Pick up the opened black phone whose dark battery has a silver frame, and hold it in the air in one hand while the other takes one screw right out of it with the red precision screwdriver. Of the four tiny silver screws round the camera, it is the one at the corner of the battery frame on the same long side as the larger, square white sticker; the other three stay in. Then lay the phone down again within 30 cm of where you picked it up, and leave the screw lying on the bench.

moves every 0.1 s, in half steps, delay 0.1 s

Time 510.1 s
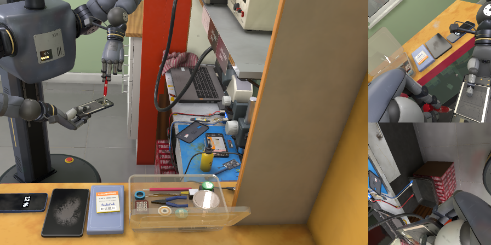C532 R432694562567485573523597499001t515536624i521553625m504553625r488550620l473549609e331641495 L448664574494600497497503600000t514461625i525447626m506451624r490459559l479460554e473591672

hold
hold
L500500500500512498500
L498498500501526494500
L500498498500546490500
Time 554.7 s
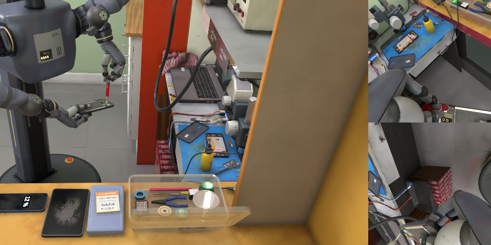C532 R433692561565491575521598493002t516536624i521553625m504553625r489549619l473549609e338628496 L449666574472595487404474513000t515460625i525448626m506451624r490458558l478458552e470588654

L500502500501478504500t501491497m500501500
L500500500501484502500t501490497r500500499
Ll500499499
L498500501500498500500
Lt501493498m501500500
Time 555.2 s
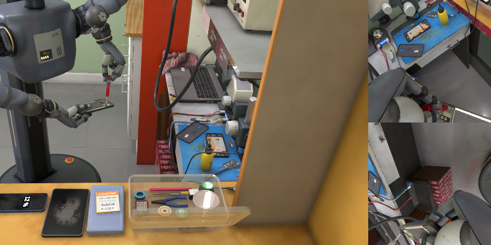C532 R433692561565491575521598493002t516536624i521553625m504553625r489549619l473549609e338628496 L449666574472595483404471496000t515460625i525448626m506451624r490458558l479459553e469587651

Lr500500501l500501501
L500500500
L500498500
L500494500
L500490500
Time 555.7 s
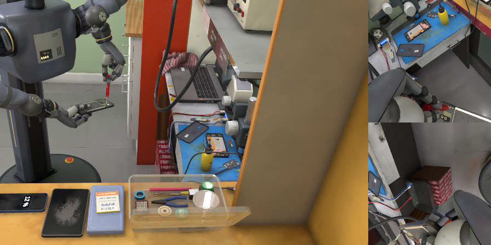C532 R433692561565491575521598493002t516536624i521553625m504553625r489549619l473549609e338628496 L449665574472595483404471496000t515460625i525448626m506451624r490458559l478460553e469587651

L500490500
L500490500
L500490500
L500490502
L500492502500504500500
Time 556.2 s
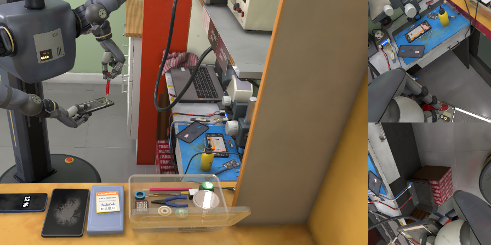C532 R433692561565491575521597494001t515536624i521553625m504553625r489550620l473549609e338628496 L449663574472595483404471496000t515460625i525448626m506451624r490458559l478460553e468586652

L500494500498522500500e505504514
L502496500499544498500
L502498500496570491500
L502500500493592486500e536536544
L500500500492600484500
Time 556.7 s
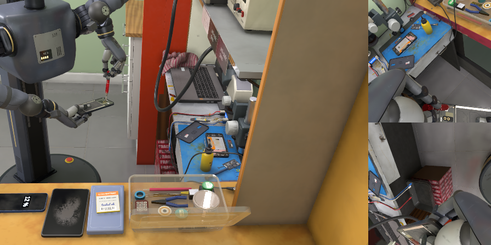C532 R433692561565491575521597494001t515536624i521553625m504553625r489550620l473549609e338628496 L449662575471595491407474527000t515460625i525448626m506451624r490458559l478460553e472589657

L498500501490602481500t500492497m500501499
L498500501490602481500t500491497e536552544
L500500500490602483500t500490497m500502499r500500499
L500498500492602484500l500499499
L500500500492602482500e530558514
